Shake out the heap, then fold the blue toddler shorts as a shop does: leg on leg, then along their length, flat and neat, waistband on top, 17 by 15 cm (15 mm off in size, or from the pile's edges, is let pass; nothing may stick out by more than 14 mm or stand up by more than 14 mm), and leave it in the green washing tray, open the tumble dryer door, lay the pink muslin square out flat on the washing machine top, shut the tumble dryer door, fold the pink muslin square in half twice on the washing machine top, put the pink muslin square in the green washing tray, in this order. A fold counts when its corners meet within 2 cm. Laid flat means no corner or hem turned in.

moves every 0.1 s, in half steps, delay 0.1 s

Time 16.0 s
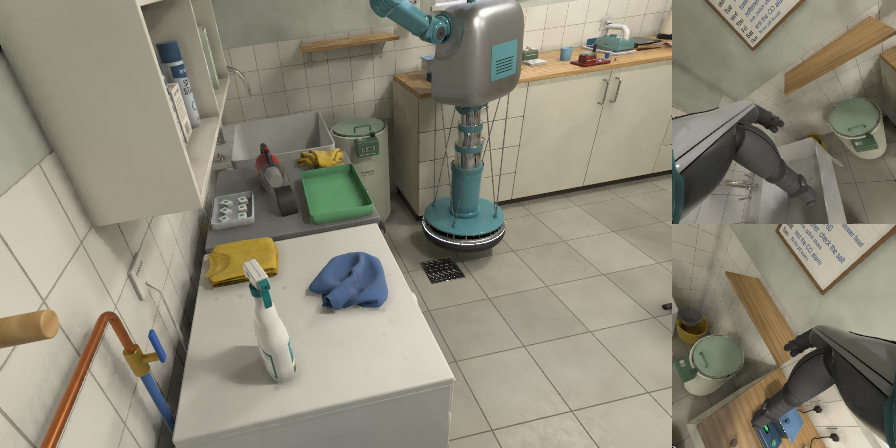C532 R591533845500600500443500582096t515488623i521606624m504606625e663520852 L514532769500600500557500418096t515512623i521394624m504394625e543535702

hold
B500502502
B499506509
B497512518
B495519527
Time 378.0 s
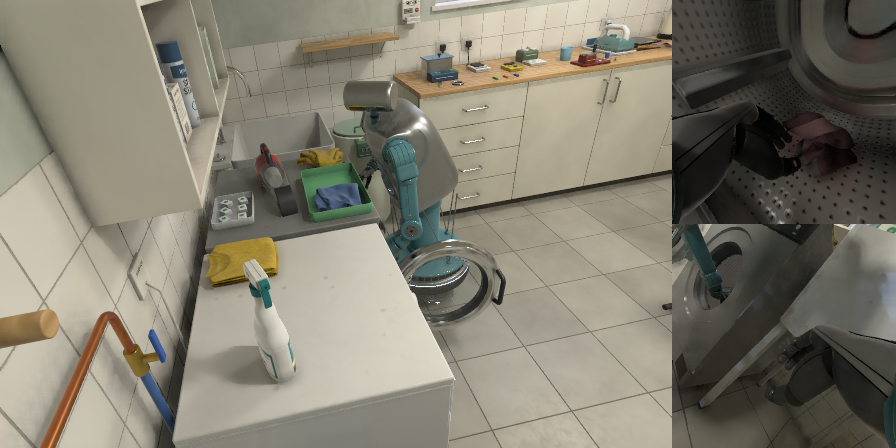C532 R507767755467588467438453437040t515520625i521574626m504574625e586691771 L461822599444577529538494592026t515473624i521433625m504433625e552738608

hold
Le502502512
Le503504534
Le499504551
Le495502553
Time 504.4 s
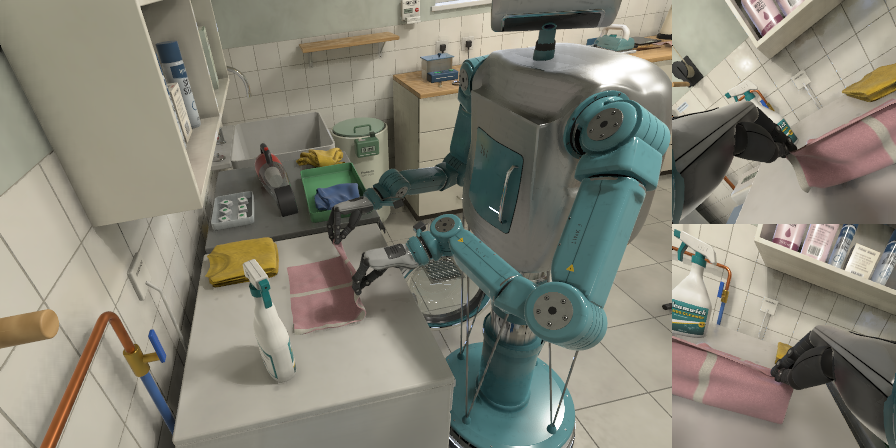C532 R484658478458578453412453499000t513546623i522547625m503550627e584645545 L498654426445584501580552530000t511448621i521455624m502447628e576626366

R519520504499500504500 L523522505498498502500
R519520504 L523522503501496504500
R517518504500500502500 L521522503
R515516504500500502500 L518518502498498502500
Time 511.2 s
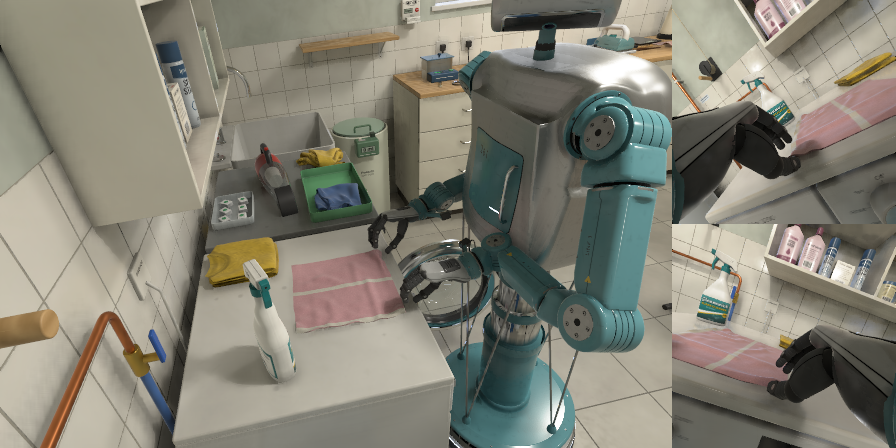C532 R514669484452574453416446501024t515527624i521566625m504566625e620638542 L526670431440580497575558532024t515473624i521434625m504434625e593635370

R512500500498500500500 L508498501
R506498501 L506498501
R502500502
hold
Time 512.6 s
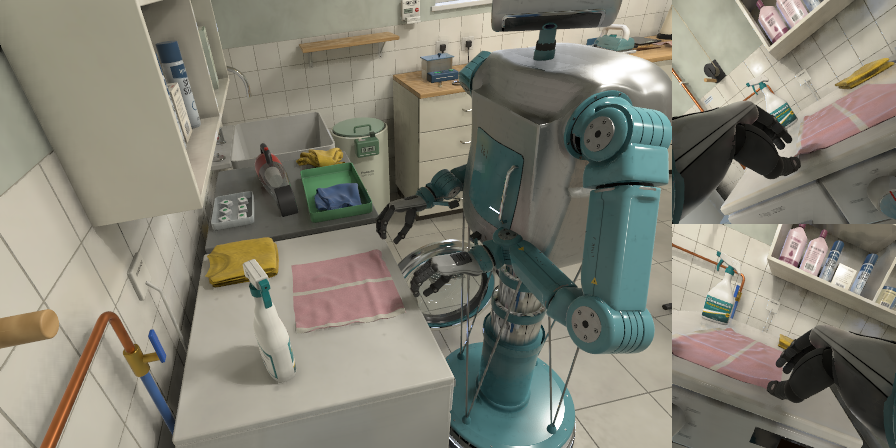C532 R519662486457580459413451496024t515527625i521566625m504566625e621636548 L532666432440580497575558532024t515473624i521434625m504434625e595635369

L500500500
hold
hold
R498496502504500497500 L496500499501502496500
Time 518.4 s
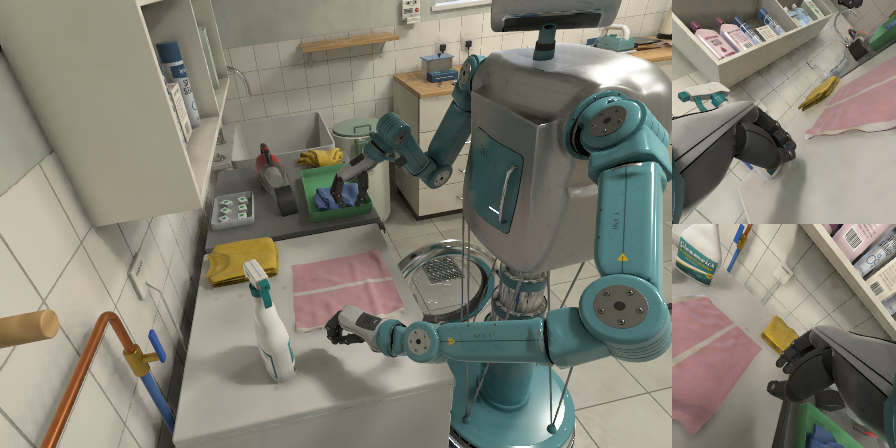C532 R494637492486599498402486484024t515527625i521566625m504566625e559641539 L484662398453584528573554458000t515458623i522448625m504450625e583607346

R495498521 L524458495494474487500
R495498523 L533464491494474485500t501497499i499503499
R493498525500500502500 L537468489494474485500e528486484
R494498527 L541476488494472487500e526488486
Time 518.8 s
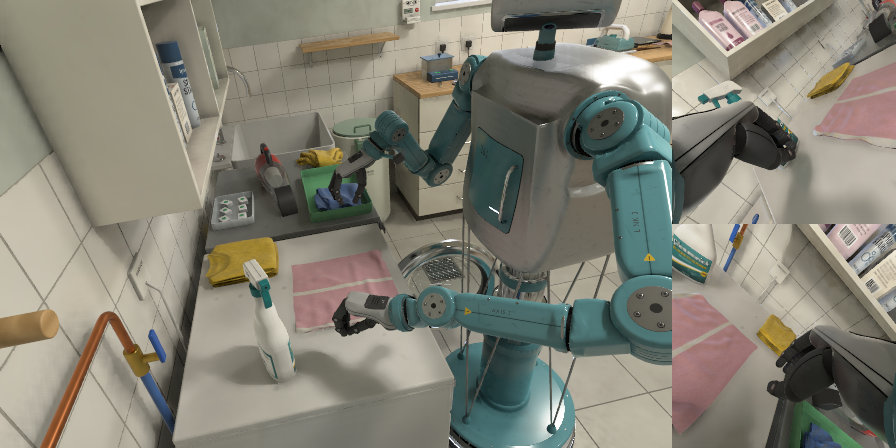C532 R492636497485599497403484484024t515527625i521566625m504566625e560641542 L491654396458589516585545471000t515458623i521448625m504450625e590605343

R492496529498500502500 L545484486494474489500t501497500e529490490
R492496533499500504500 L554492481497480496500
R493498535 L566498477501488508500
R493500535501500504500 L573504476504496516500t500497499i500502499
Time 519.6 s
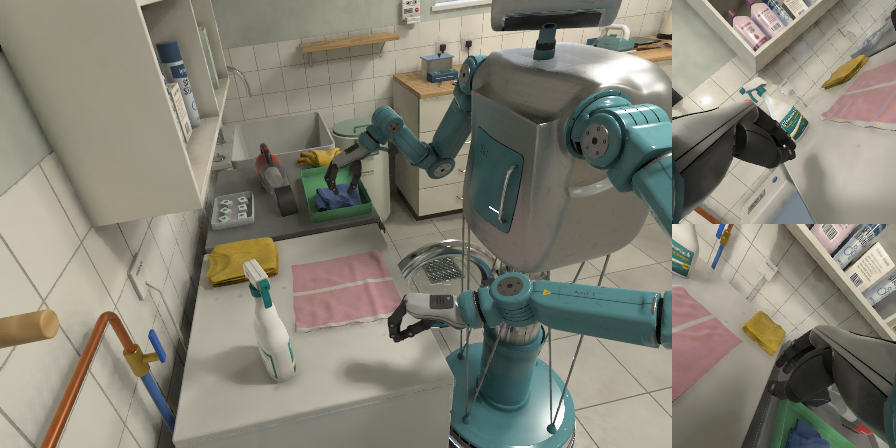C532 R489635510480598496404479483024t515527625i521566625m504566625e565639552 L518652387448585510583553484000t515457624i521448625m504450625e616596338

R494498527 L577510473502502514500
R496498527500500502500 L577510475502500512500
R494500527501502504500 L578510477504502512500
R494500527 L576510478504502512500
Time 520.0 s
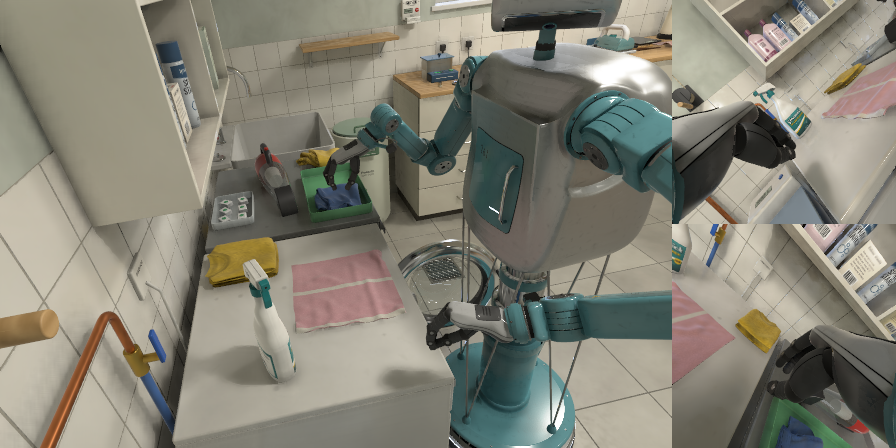C532 R488635516477597496404477484024t515527625i521566625m504566625e567638556 L534654382441579512578561484000t515457624i521448625m504450625e620583335

R493500525498500502500 L575512476501502510500
R496498527 L577512473501500510500
R496500527500500502500 L575514472501500510500
R495500523 L569514474501500510500
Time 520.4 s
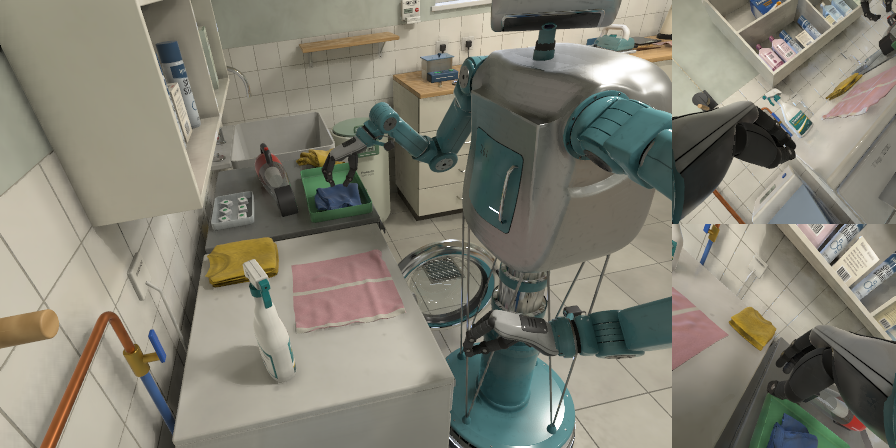C532 R487635521476597495404476484024t515527625i521566625m504566625e570637560 L549656378435574515573567485000t515457624i521448625m504450625e616576333

R496500519500500502500 L560512478501500508500
R498498514 L546510484501500506500
R498500512 L531508490
R499500506 L515504494500498502500
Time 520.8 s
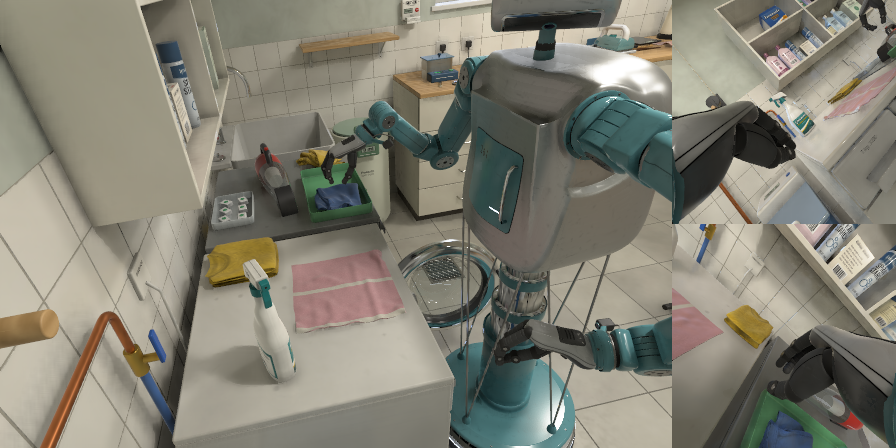C532 R486635525475597496405475484024t515527625i521566625m504566625e571637562 L559657374432571516570570485000t515457624i521448625m504450625e617576334

L506502497
hold
hold
hold
B497500499
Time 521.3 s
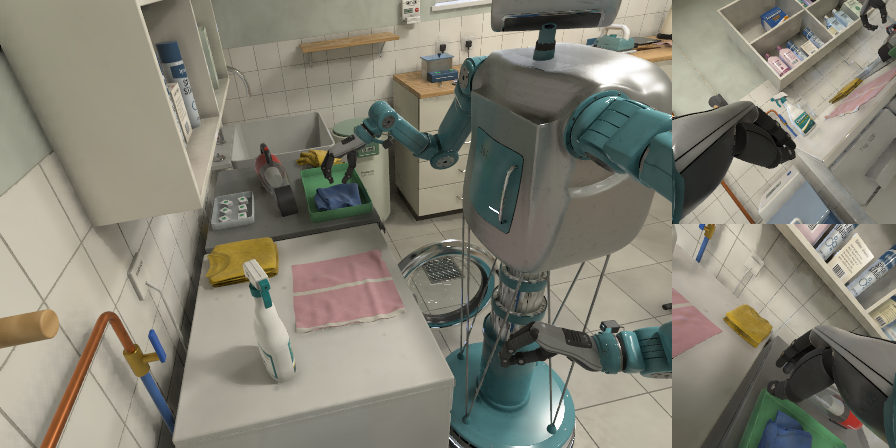C532 R486635525475597496405475484024t515527625i521566625m504566625e571637562 L560658374431571515569571486000t515457624i521448625m504450625e618577334

B490499496
B480497492
B470496488
B461495484
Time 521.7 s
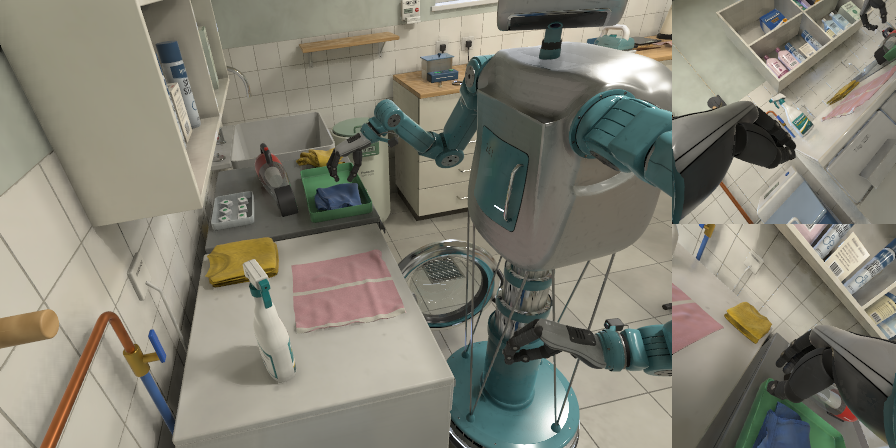C532 R494635530475597496404475486024t515527625i521566625m504566625e580637565 L565658377432571517569570484000t515457624i521448625m504450625e622577336

B452494481
B445493478
B440492476
B437492475
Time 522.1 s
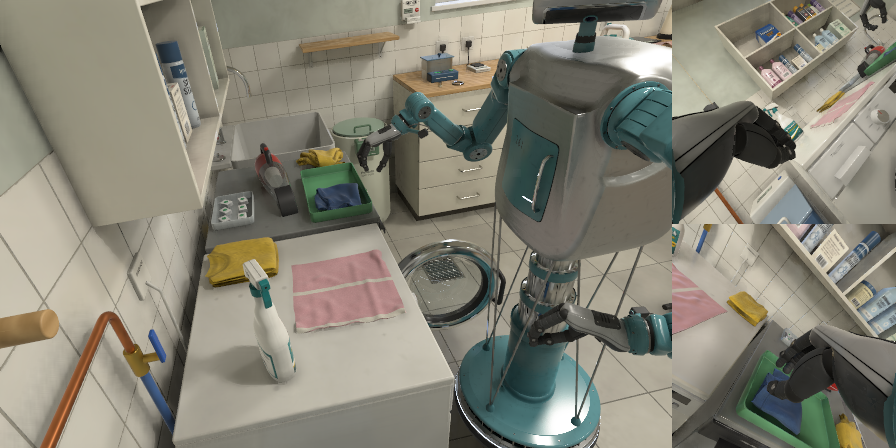C532 R521635544475597498404475492024t515527625i521566625m504566625e609637573 L582658387433571521568570480000t515457624i521448625m504450625e636577342

B434492474
B433492473
B434492473
B437493474
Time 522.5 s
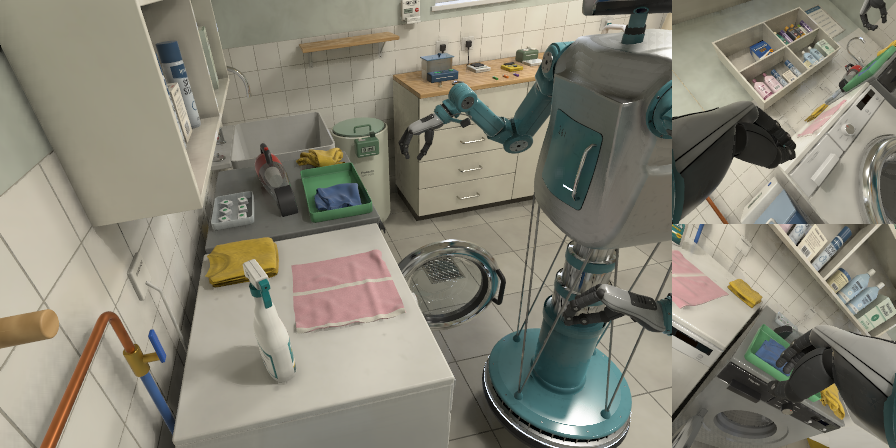C532 R556634559475597500403475500024t515527625i521566625m504566625e646637581 L604658397435571526566571474000t515457624i521448625m504450625e654577348

B441493476
B447494479
B454494481
B462495484
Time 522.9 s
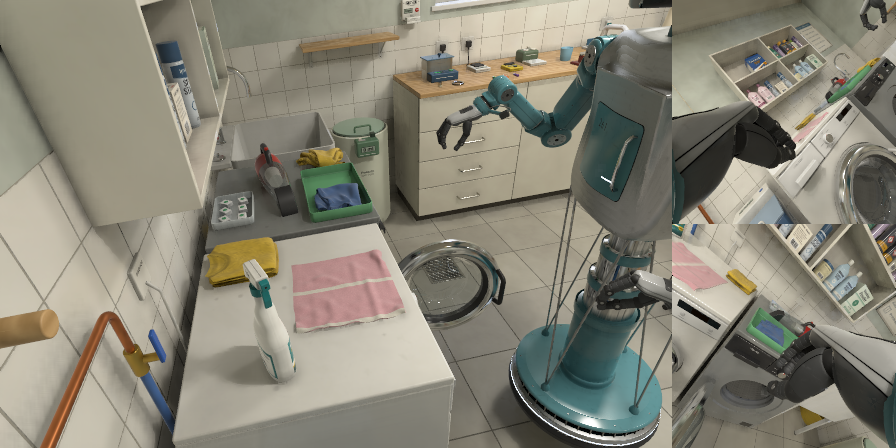C532 R585634569475597501403475507024t515527625i521566625m504566625e676637585 L622658404436571531564571470000t515457624i521448625m504450625e668577352

B472496488
B482498493
R496502499500500500500 B492499497
B499495495
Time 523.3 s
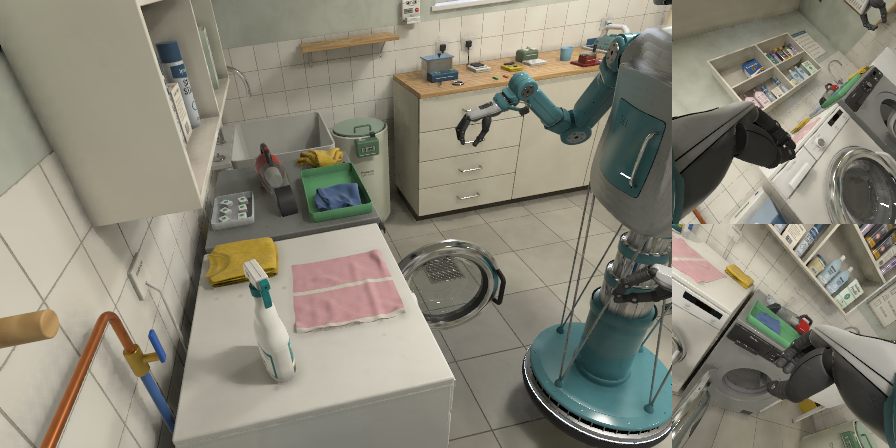C532 R596634572475597502404474509024t515527625i521566625m504566625e687637585 L629658407437571532563571468000t515457624i521448625m504450625e674577353

B503486487
B505475475
B507464465
B508454456
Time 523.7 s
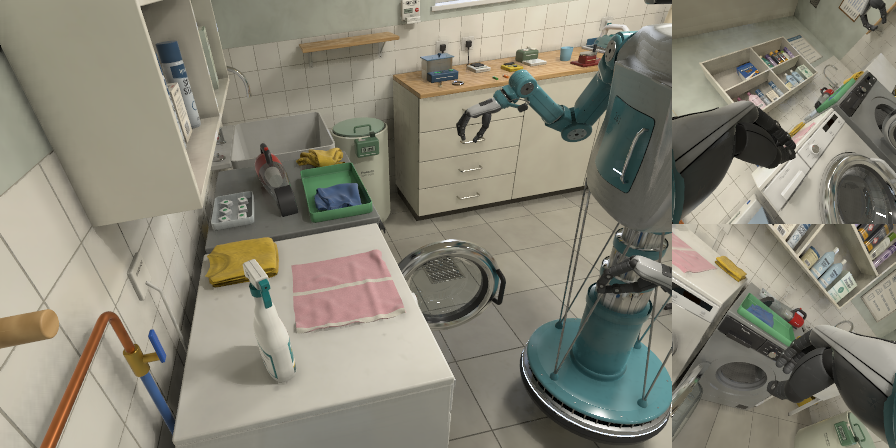C532 R601634588475597504405474516024t515527625i521566625m504566625e693637596 L622658421440571537561571464000t515457624i521448625m504450625e664577365

B508446448
R501500504 B509440442
B510437438
B510435437
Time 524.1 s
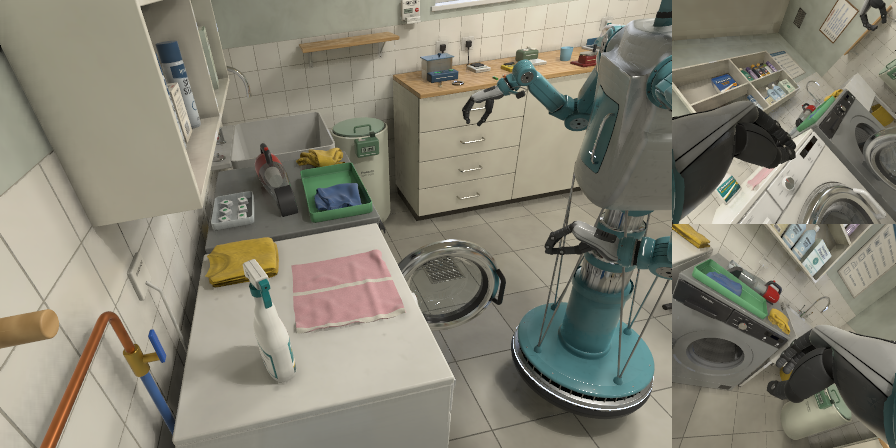C532 R618634630476597508409475532024t515527625i521566625m504566625e711637621 L611658462447571546554571454000t515457624i521448625m504450625e643577399

B510436437
B509438439
Lt501497499i499503499 B509443444
B508450451
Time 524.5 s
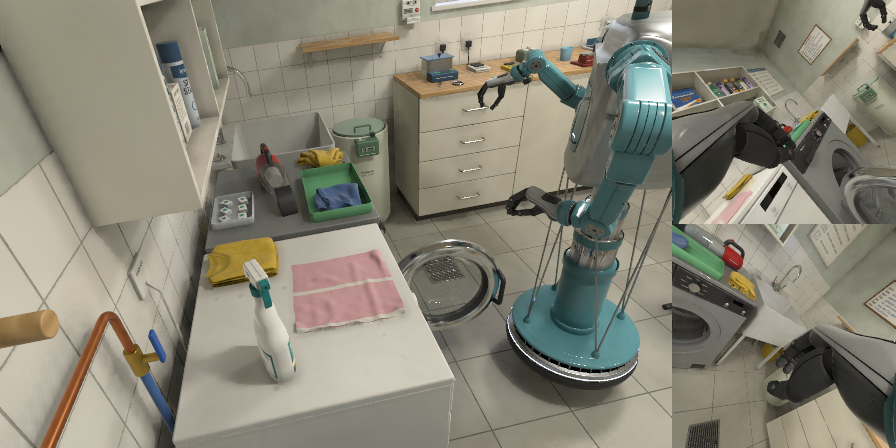C532 R645635670478597512416475548024t515527625i521566625m504566625e735637644 L607658506456571555545570445000t515457624i521448625m504450625e627577438

Li500503499 B507458459
B506468468
B504479478
Lt500498499 B502490489
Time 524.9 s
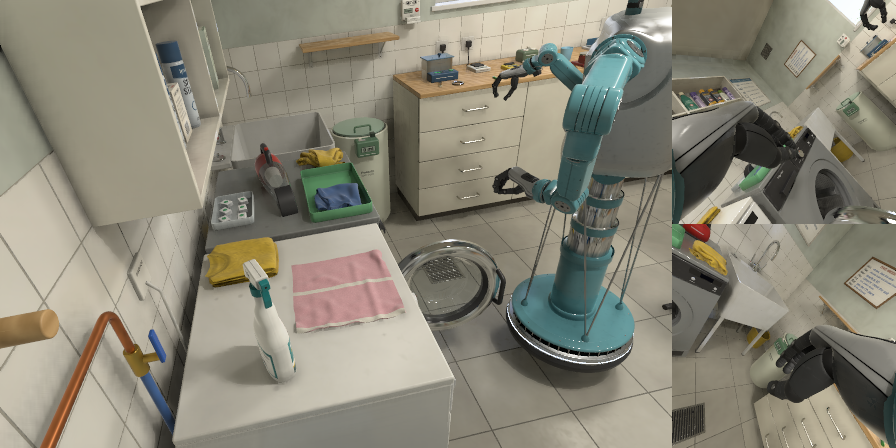C532 R663635690479597514421475556024t515527625i521566625m504566625e749637655 L609657531462571559539570440000t515457624i522448625m504450625e621577461

hold
hold
hold
hold
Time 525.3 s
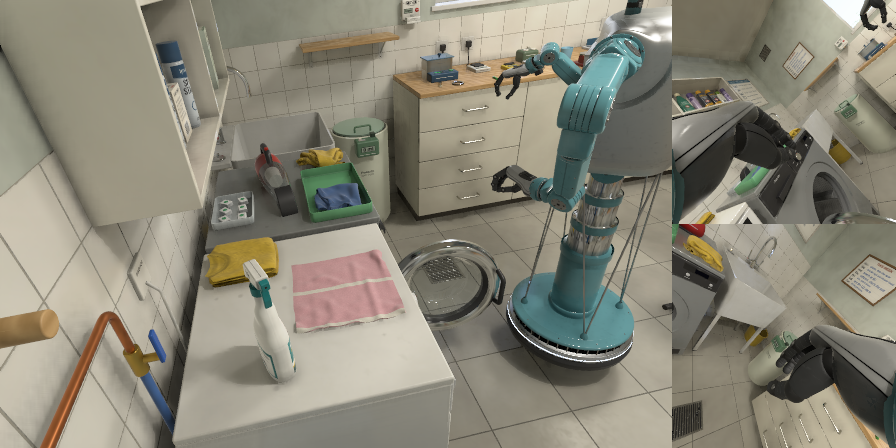C532 R664634690479597515421475556024t515527625i521566625m504566625e750637655 L609658531462571560539571441000t515458624i522448625m504450625e621577462

hold
R500502500 L500502500
R500508500e500508502 L500508500t501497499i499503499e498508500
R500518500e501516504 L500516500e496516503
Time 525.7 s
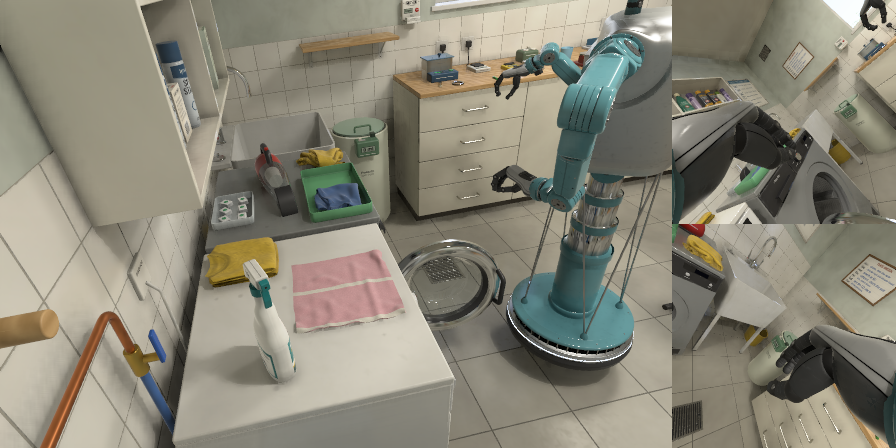C532 R664635690479597515422475556024t515527625i521566625m504566625e750637655 L609658531462571560539570440000t515458624i522448625m504450625e621577462

R500524500e501522504 L500524500e495522505
R500530500e501528504 L498530500e495528505
R500536500e501536504 L500538500e493536505
R500544500e501542504 L498542500500500500500e493542505
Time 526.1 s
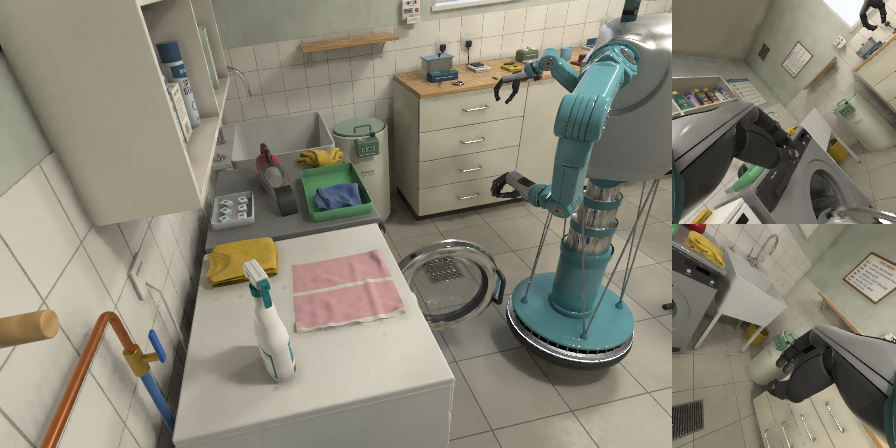C532 R664642690479597515422475556024t515527625i521566625m504566625e751643656 L609665531462571560538571441000t515458624i521448625m504450625e620584462

R500550500e505544503 L500550500e495548505
R500556500e506546499 L498554500e498554502
R500556500e504546499 L502556500i500502499e498554502
R500552500e502546500 L500552500e495550505
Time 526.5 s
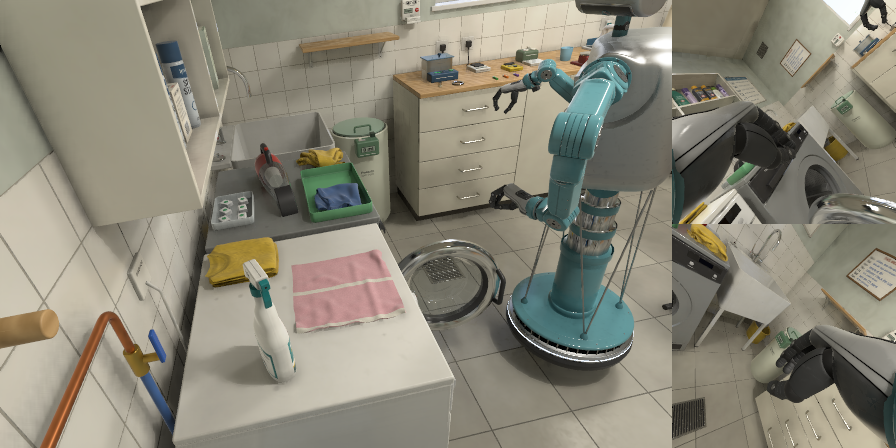C532 R664653690479597514421475557024t515527625i521566625m504566625e752653656 L609676531463571560539570440000t515458624i521448625m504450625e619595463

R498546500e499544504 L500546500e489544508
R498544500e499544506 L500542500t500498499e487542508
R500546500500500498500e501544504 L500546500e489546508
R500546500e499544504 L500546500e489544508
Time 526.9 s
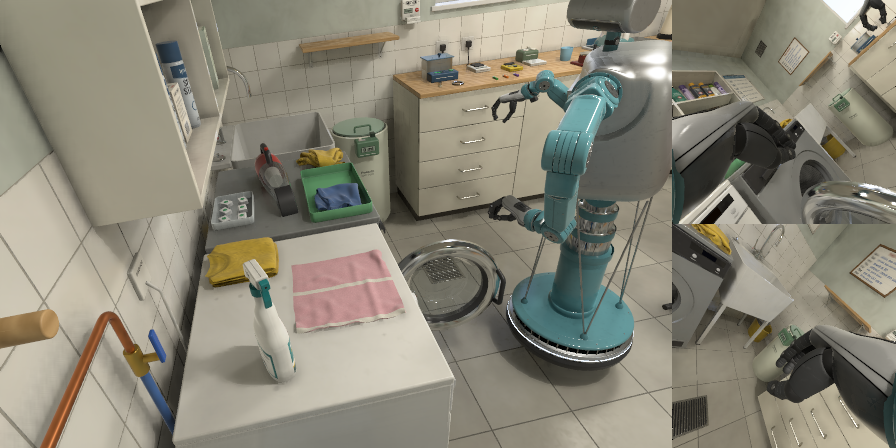C532 R664663690480597514421475557024t515527625i521566625m504566625e752662657 L609686531463571560539570440000t515458623i521448625m504450625e617604465

R500546500e500544502 L500544500e489544508
R500542502e501542504 L500542500500500498500e487540510
R500544502e502542502 L500544500e489544508
R500548500498500500500e500542502 L500544500e489544508
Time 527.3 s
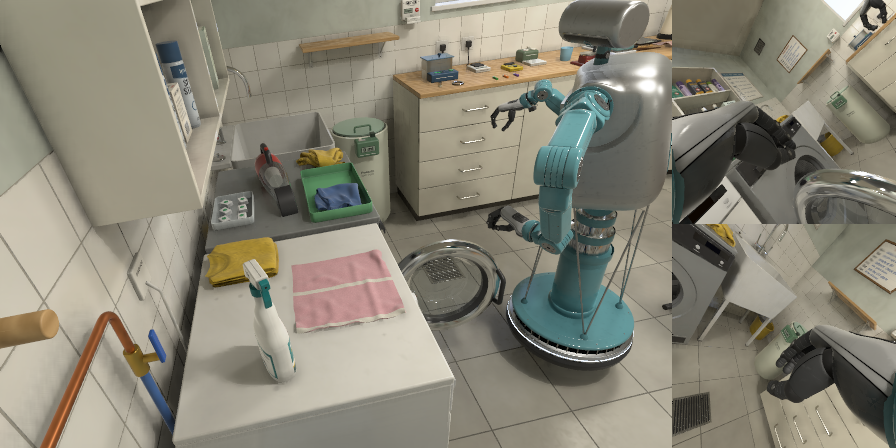C532 R664672690480597514421475557024t515527625i521566625m504566625e752671657 L609695531463572559539570440000t515458623i521448625m504450625e614614466

R498554500498500498500e500544502 L500546500e491546507
R496556503497500496500e497544505 L500542500e489544508
R496556503497500496500e495542505 L500542500e487544508
R496560503497500496500e496544503 L500544500t501497500e489546508
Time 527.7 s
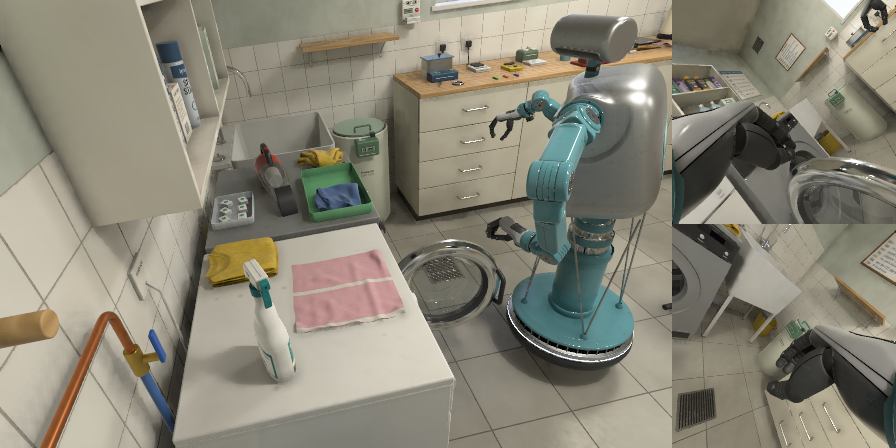C532 R663684691482598512421478557024t515527625i521566625m504566625e752681658 L609704531463572559539570440000t515458623i521448625m504450625e612623468

R496562503497500494500e496544503 L500544500i500503500e489546508
R496560503497500494500e495542505 L500540500e487544510
R496562503495500495500e496542503 L500542500i499504499e489544508
R496560503e496542503 L500542502t501497499e489544508
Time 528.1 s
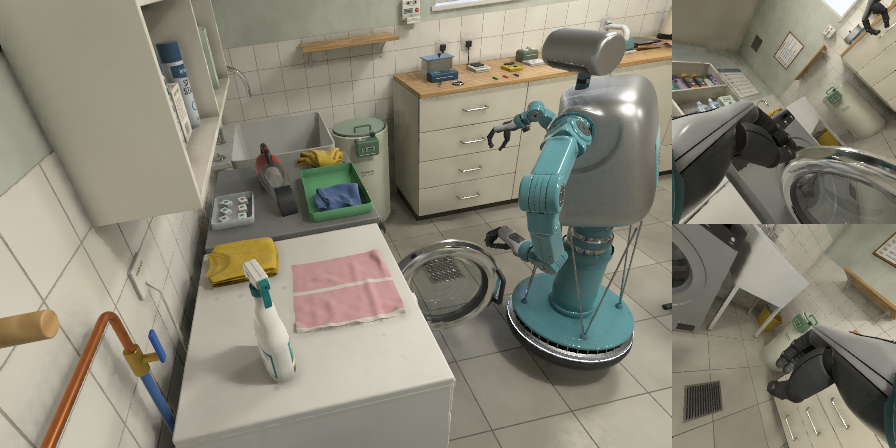C532 R663697691486598510420482557024t515527625i521566625m504566625e751690658 L609713531463572559539570440000t515458624i522448626m504450625e610632470

R496558503497500496500e497542505 L500540500t501496499e487544510
R498560502497500494500e495542505 L500542500t500497499i500503499m500501500e487544510
R498562502495500495500e494542503 L500544500e489546508
R498564502495500495500e494542503 L500544500i500503499e491548507
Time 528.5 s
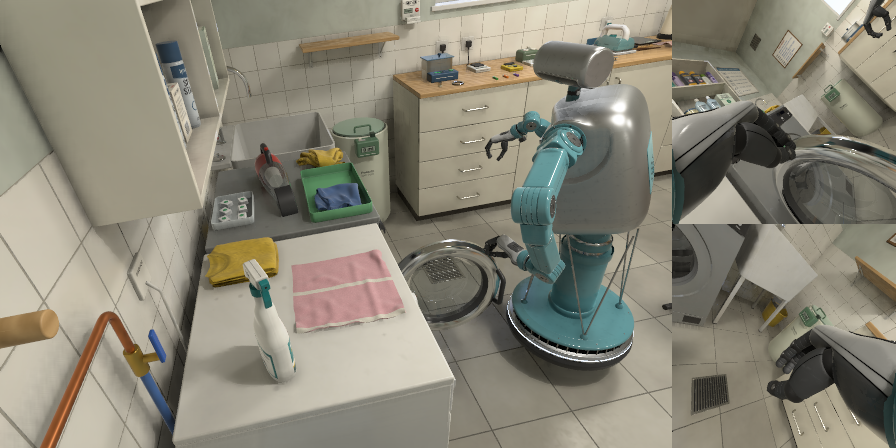C532 R662710691489599508420487558024t515527625i521566625m504566625e750698659 L609722531463572559539570440000t514458624i521448626m504450625e607642472

R498562502495500495500e495542505 L500544500e489546508
R496564503495500495500e494542503 L500544500e489548508
R498562500497500494500e494542503 L500542500e489546510
R498562500497500494500e497542505 L500540500i500502499e487546510
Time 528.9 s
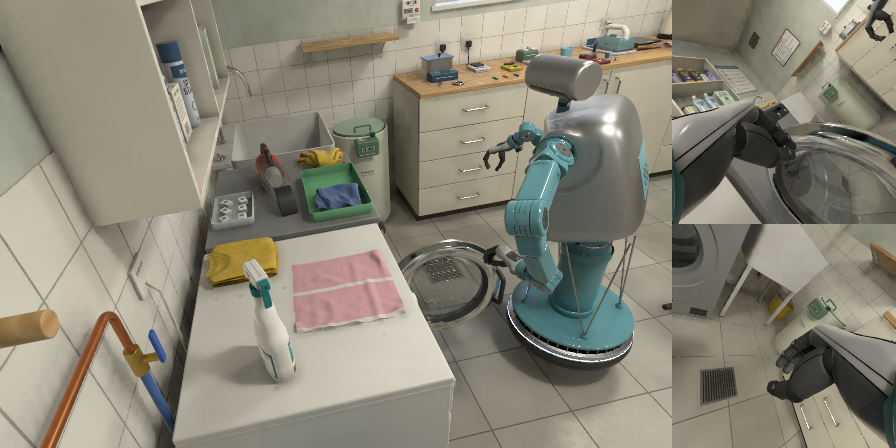C532 R662723692493600505419492558024t515527625i521566625m504566625e749707660 L609731531463571559539570440000t514458624i521448626m504450625e605652473

R498562500495500495500e497542505 L500542500e487546510
R498562502495500495500e495542505 L500542500e489548510
R500564502495500493500e494542503 L500544500e491548507
R500562500e496540503 L500544500e491548507
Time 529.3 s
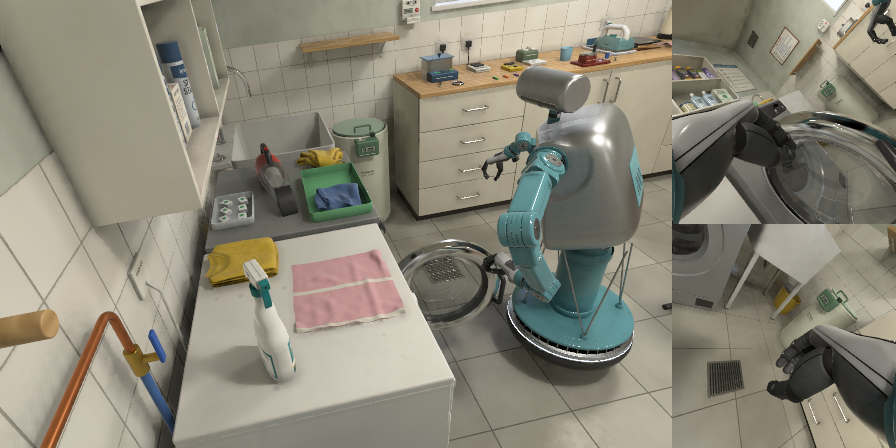C532 R662736692497600501419497558024t515527625i521566625m504566625e748716660 L609740531463572559539570440000t514458624i522448626m504450625e602662475

R500556500497500494500e497540505 L500538500500500502500e485546510
R500546500497500494500e495538509 L500530500e480540513
R500534500497500496500e495528507 L498522502e485530510
R500522500498500498500e498518502 L500516500e495520505
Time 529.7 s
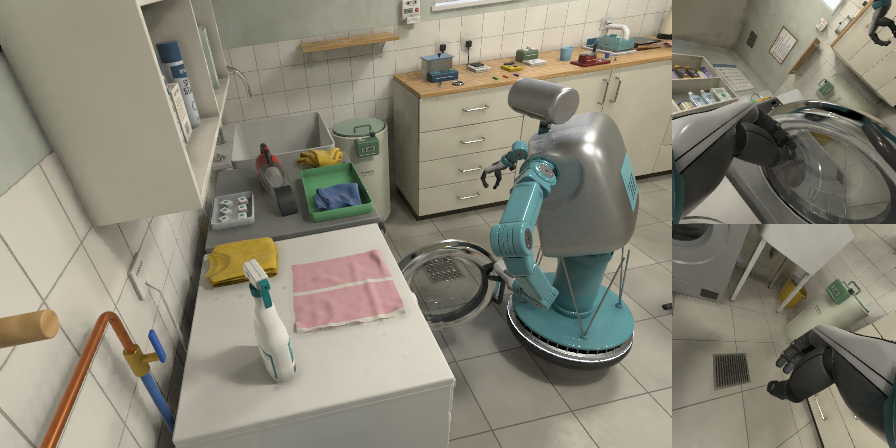C532 R662746692501600499419501558024t515527625i521566625m504566625e747724662 L609747531463571559539570440000t514458624i522448626m504450625e599670477

R500512500e500508500
Li499503499
hold
hold
L505502505i500503499
